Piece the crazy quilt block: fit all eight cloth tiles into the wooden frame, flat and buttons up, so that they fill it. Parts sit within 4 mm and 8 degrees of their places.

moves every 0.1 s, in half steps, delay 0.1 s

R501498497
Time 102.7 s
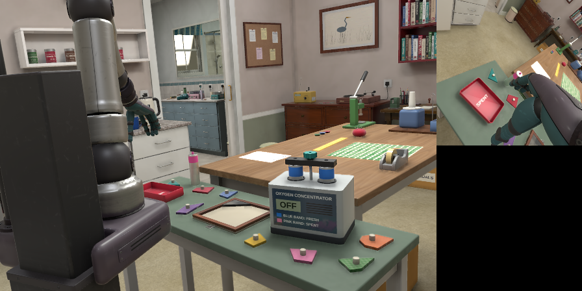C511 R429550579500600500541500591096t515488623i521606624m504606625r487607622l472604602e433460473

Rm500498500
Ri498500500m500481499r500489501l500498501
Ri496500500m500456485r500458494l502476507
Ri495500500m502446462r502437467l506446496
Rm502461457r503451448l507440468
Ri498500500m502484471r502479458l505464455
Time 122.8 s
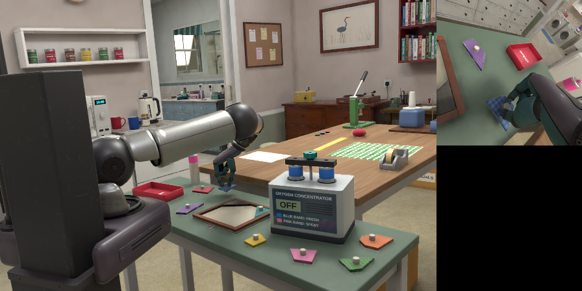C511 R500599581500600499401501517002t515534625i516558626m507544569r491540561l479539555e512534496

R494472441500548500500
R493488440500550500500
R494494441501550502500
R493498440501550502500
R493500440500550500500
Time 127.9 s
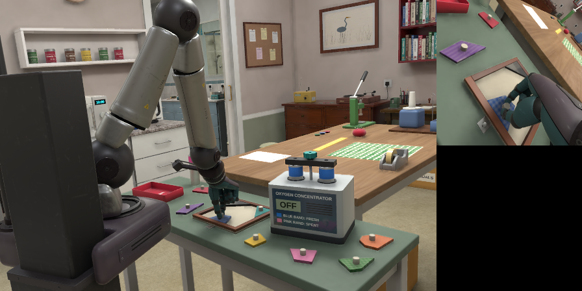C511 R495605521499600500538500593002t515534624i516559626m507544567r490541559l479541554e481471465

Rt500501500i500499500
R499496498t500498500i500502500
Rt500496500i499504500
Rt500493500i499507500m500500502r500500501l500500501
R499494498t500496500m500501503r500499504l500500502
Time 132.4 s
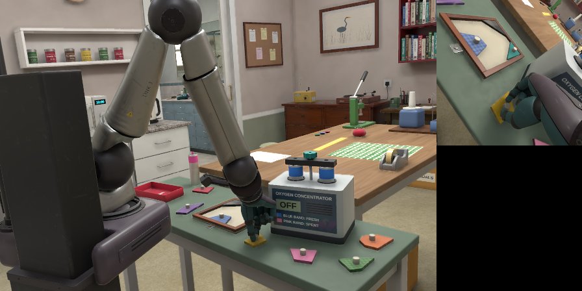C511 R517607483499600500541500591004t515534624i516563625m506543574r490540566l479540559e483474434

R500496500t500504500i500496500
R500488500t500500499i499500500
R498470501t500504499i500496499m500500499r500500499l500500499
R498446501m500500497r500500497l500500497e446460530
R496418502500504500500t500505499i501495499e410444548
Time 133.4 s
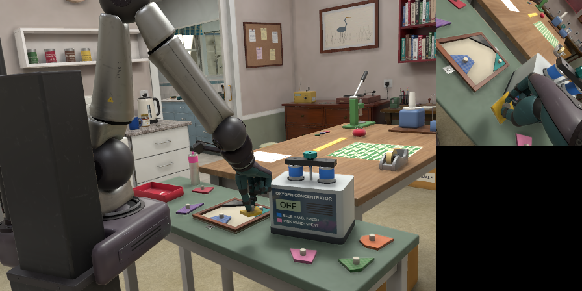C511 R515585483500600500553500585001t515536625i516561626m506544569r490540561l478541555e458461446

R478492534500548500500r500501499
R481500546500546500500
R485502546500538500500
R488502538500526500500
R494500531500518500500
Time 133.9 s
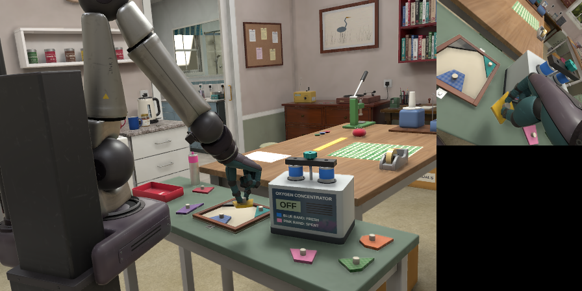C511 R511583491500600500577500564001t515536624i516560625m506544567r490541560l479540554e447459451

R497498528500516500500
R497498528500514500500
R496498526500514500500
R496500526500514500500
R497500523500514500500
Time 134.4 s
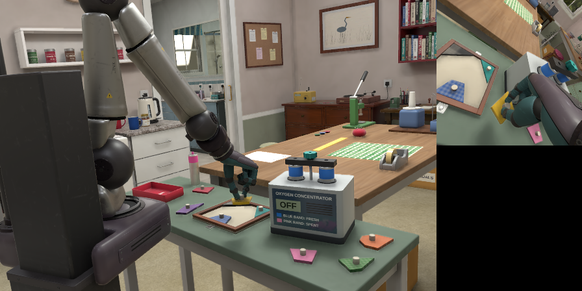C511 R510583496500600500582500557001t515536624i516560625m506544567r490541560l479540554e446459454

R497500523500512500500
R497498523500510500500
R497498523500510500500
R499498522500510500500
R499498522499510498500
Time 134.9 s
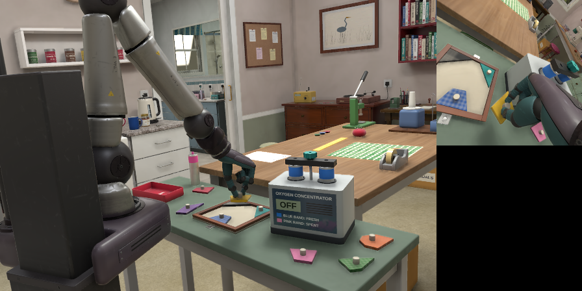C511 R509583501499600500587501549001t515536624i516560625m506544567r490541560l479540554e443459461

R499498522500510500500
R499498522500510500500
R499498522500510500500
R498498529500514500500
R493498540499520498500
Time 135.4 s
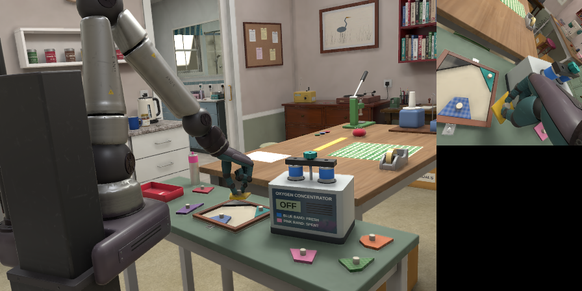C511 R509583507499600500591501542001t515536624i516560625m506544567r490541560l479540554e439460469

R491500550499524498500
R487500556499528498500e420538601
R480504563500534500500e400554611
R471508567502540499500e377576617
R459514566502544499500e363594610
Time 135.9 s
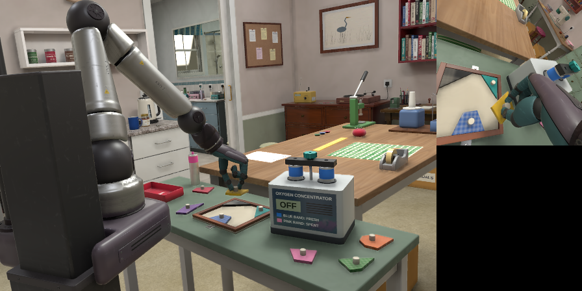C511 R507583516499600500597501526001t515536624i516560625m506544567r490541560l479540554e426466487

R450518559501546497500e362608593
R439526546502548499500e367612571
R435534535500548500500
R432544525500546500500
R436552519500542500500
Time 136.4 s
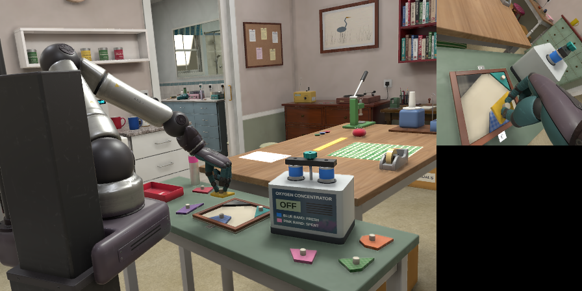C511 R494589529500600500599500490001t515536624i516560625m506544567r490541560l479540554e398487506

R451556513500532500500
R468554507500522500500
R484538503
hold
R499506498
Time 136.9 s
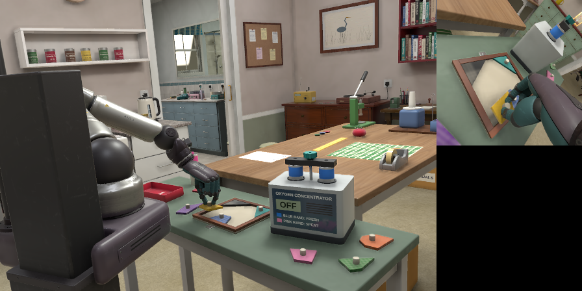C511 R486599532501600500596500471001t515536624i516560625m506544567r490541560l479540554e386504511

R501500497501500502500
hold
hold
hold
Rt502506499m500501499r500501499
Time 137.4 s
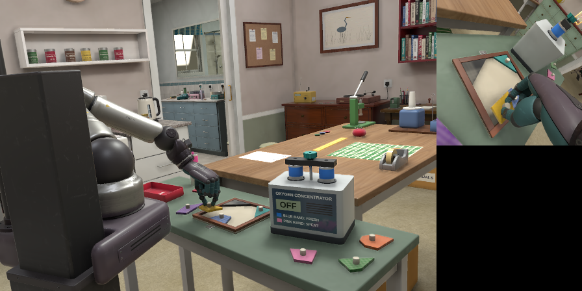C511 R486599532500600500596500471001t515536624i516560625m506544567r490541560l479540554e386504512

hold
R503498497
hold
hold
hold
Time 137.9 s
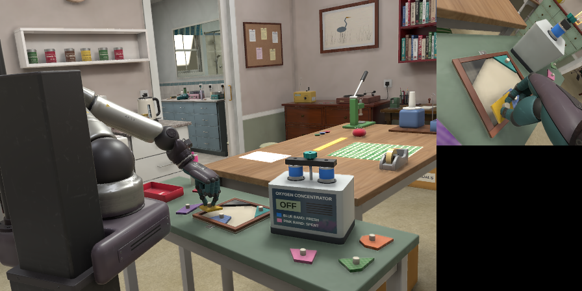C511 R486599531500600500596500471001t516536625i516560625m506545566r490542559l479540554e386503512

R501502497
R500512500500496500500
R500520500500492500500
R500524500500492500500
R501520497
R501516497
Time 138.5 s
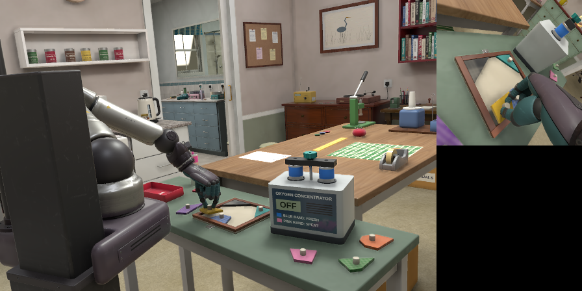C511 R486602532500600500597500474001t516536625i516560625m506545566r490542559l479540554e387504513

R501512497
R498508496
R496504495
R493500494
hold
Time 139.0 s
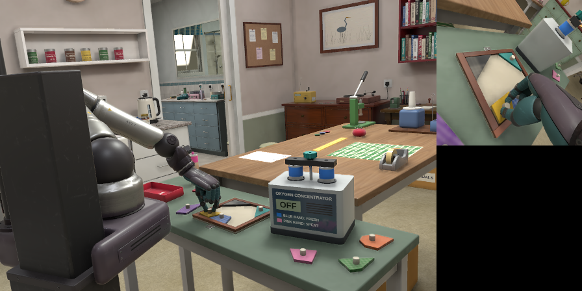C511 R486605532500600500597500475001t516536625i516560625m506545566r490542559l479540554e388505514

R498502495
R500504496
Rt499506498l500501500
R501502497
hold
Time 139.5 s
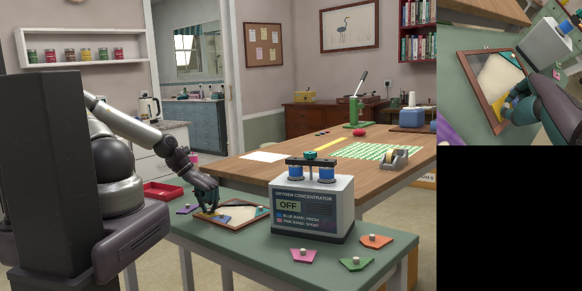C511 R485605531500600500597500475001t516536625i516560625m506545566r490542559l479540554e387505513

hold
hold
Rt500504499i500496499
R499498498t500501500i500499500
Rt500499500i500501500
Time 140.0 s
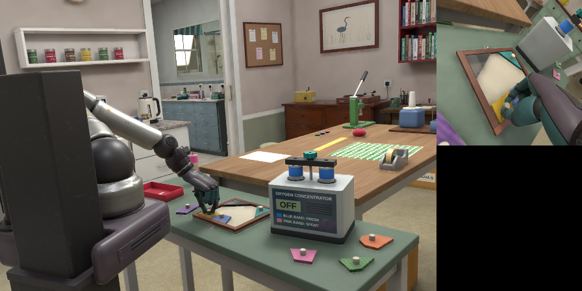C511 R485605531500600500597500475001t516536625i516561625m506545566r490542559l479541554e387505513

Rt500497500i500503500
R501496497t500495500i500505500
R501488497500498500500t499493500i499506500m500500502r500499503l500500502
R500468500i499502500r500499505
R495452504500494500500m500498505
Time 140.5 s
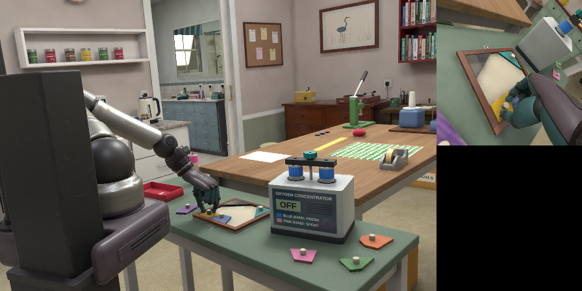C511 R485605531500600500597500475008t516532625i516565626m506545566r490542559l479541554e387505513

R479450522500484500500r500499503l500500502
R460460544500472500500m500500505r500500502
R446476561500460500500m500500502r500500502l500500502
R439490570500456500500m500501502
R439498570500454500500l500499501
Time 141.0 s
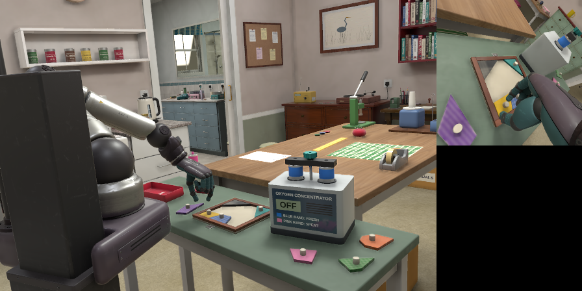C511 R480596537500600500599500488012t515528625i515566626m506543573r490541565l478541557e383499505

R442502567503458501500l501498502
R452510554503464501500
R463516540501474502500
R477514523500484500500
hold
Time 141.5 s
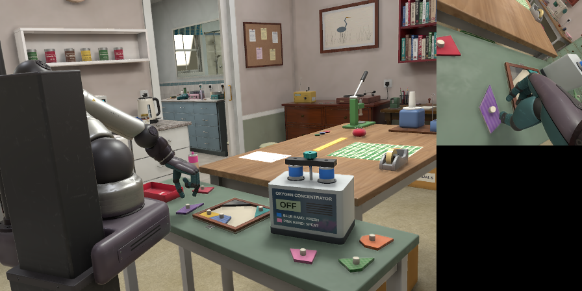C511 R468598550500600500599500517012t515528625i515566626m507544574r490541566l479539560e382496501

hold
hold
hold
R501516497
R504532498
R504540498
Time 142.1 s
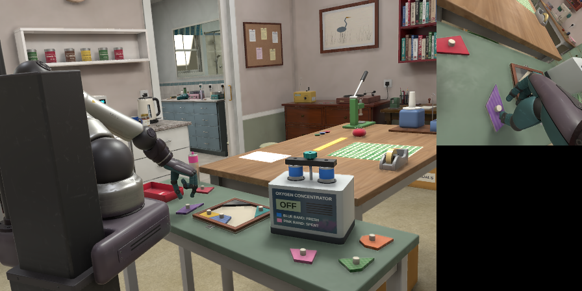C511 R467599552500600500598500520012t515528625i515566626m507544574r490541566l479539560e382497501

R504538498
R501528497
R501518497
hold
hold
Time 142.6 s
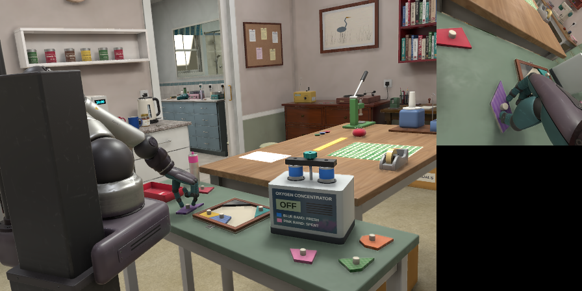C511 R467606552500600500598500520012t515528625i515566626m507544574r490541566l479539560e382500505

hold
hold
R499500498t500506500i500495500
hold
R499502498t500506500i501494500
Rt500506500i501494500
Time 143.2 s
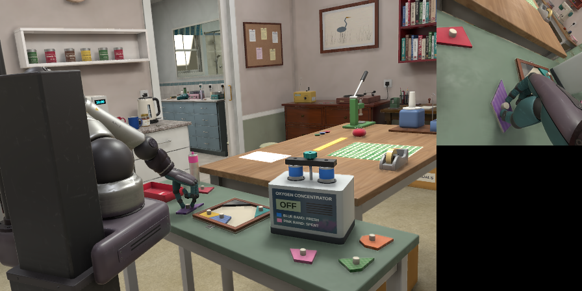C511 R467607552500600500598500520005t515533625i515562626m507544574r490541566l479539560e382500506

Rt500506500i501494500
R501498497t500503499i500497499
R501496497t501507497i501493497m500500498r500500498l500500498
R501490497t500506497m500500497r500500497l500500497
R503470497t500508498i501493498m500500497
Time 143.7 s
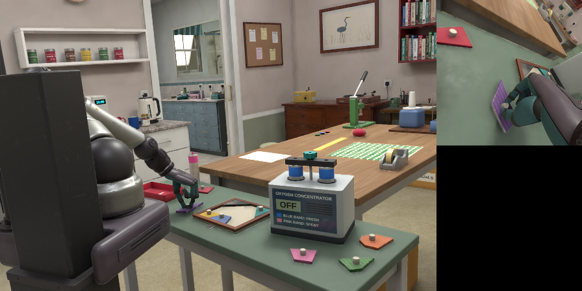C511 R467607552500600500598500520001t516536624i516558625m507544573r490541565l479539559e382500506

R507450495500502500500t500507498m500500497r500500497l500500497
R529436487500510500500
R556434478500520500500m500500497r500500497l500501498
R589452468500532500500e531496526
R611474460501540502500e545512552
